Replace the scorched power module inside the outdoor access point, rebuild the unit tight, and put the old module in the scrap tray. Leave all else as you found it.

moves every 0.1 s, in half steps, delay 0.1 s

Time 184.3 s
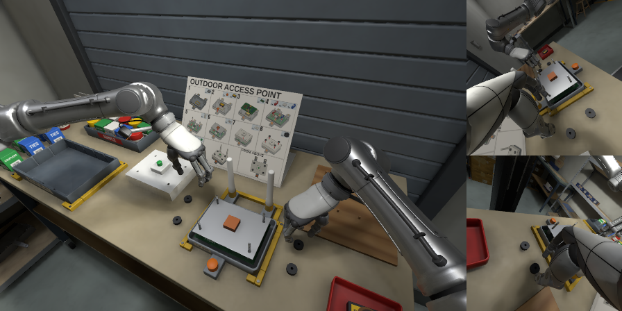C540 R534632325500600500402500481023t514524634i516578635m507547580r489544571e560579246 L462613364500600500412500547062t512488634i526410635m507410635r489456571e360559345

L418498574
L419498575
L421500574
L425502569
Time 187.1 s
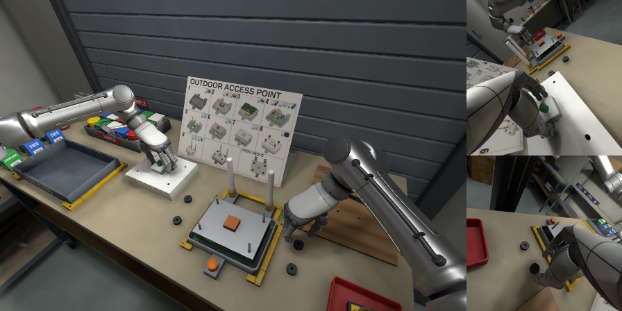C540 R534632325500600500402500481023t514524634i516578635m507547580r489544571e560578247 L430631395500600500412500548060t512487634i526411635m507410635r489456571e355566344

Lt501496500i500505500m500505500
Lt500501500i500505500m500505500
Lt500501500i500505500
Li500505500m500504500
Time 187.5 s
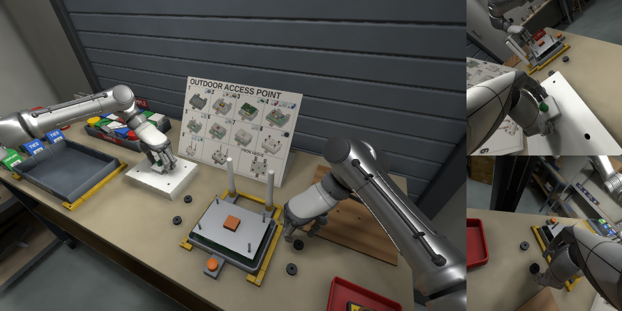C540 R534632325500600500402500481023t514524634i516578635m507547580r489544571e560578247 L430631395500600500412500548051t513485634i526418635m507417635r489456571e355566344

Li500505500m500504500
Li500499500m500504500
Li500498500m500504500
Lt500498500i500501500m500499500
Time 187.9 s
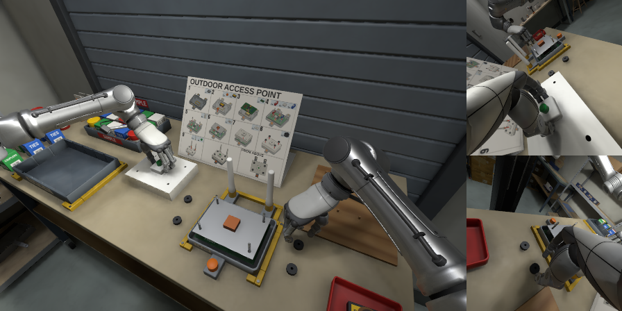C540 R534632325500600500402500481023t514524634i516578635m507547580r489544571e560578247 L431631395500600500412500548049t513486634i526420635m507421635r489456571e355566344

Lt501487499i499507499m500504499r500500499
Lt502476497i499513498m500509497r500500497
Lt502470494i499515497m499514496
Lt502472494r500500497
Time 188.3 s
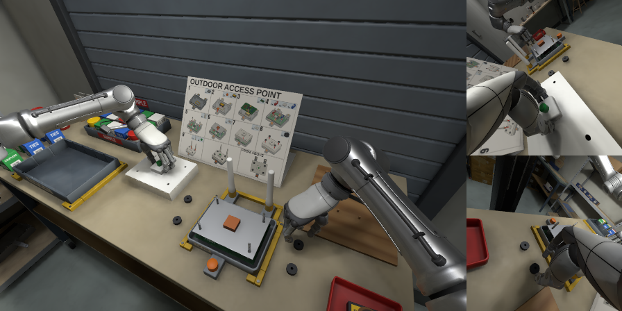C540 R534632325500600500402500481023t514524634i516578635m507547580r489544571e560578247 L430631395500600500412500548045t513483634i526422635m507422635r489456569e355566344

L497490497t502470493i498516496m499515495r500500497
L497480497t502470493r500500497
L500464497t502470493r500500497
L500448497t502470493r500499497
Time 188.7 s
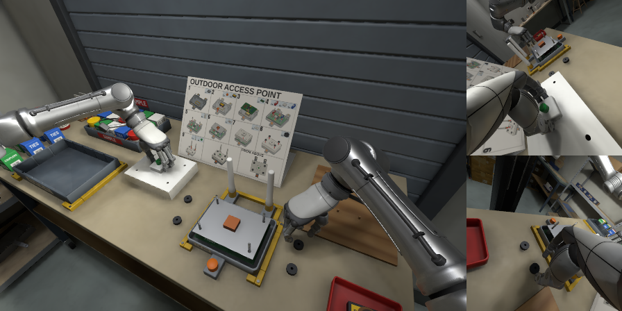C540 R534632325500600500402500481023t514524634i516578635m507547580r489544571e560578247 L430628395499600500412499548044t513483634i525422635m507422635r489456566e354566344

L500428497t502470493r500499497e500462506
L498416496t502470493r500499497e497454506
L498418485t502470493
L496430469t502470493r500499498
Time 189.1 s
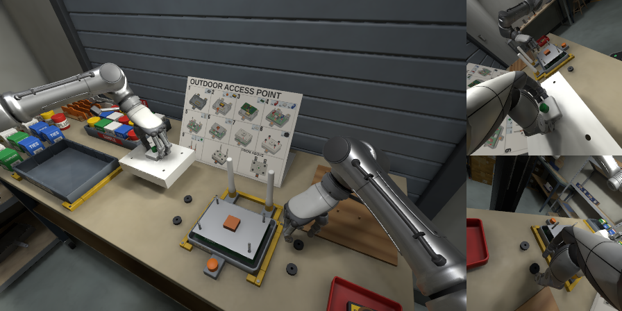C540 R534632325500600500402500481023t514524634i516578635m507547580r489544571e560578246 L430613394500600501412499548044t513483634i525422635m507422635r489455562e352558345

L495446449500498500500t502470493
L495466429t502470493r499499499
L501484414t501470493e453492489
L514494409t501470493e467496491
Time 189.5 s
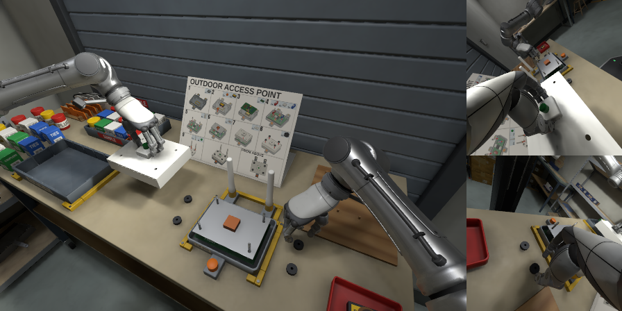C540 R534632325500600500402500481023t514524634i516578635m507547580r489544571e560579246 L430603382499600501412499547044t513483634i525422635m507422635r489454560e342553343

L535498415t501470493r500499500e496502499
L553500429t501470493e516506504
L566500441t501470493e537506510
L575498449t501470493e553504514
